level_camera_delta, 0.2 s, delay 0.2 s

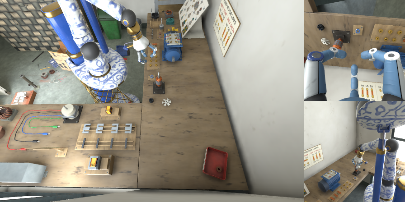R -56 619 674, 30 95 -6, 44 -9 89, 38, tips 0 -29 133, 22 13 133, -22 13 133. Base. Camera 812, -5 86 51, 100 5 0

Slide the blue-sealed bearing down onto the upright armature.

R497587507499493501498t500503500i499500500m501500499 B500500500
